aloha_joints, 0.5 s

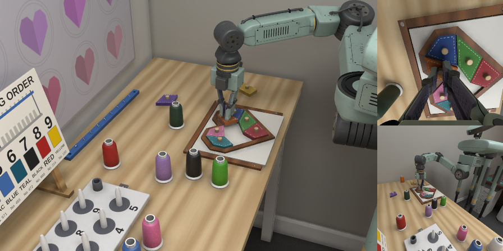R joints 72 108 -82 122 109 -87 -45, 621 -60 49, 0 0 -100, -100 -9 0, 10. Torso joints 570. Base. Camera 41 964 829, 47 -67 -58, -83 -56 -2
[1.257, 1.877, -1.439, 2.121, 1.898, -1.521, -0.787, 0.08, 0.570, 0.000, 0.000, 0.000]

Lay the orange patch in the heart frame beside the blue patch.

[1.255, 1.865, -1.455, 2.123, 1.880, -1.513, -0.786, 0.00, 0.570, 0.000, 0.000, 0.000]
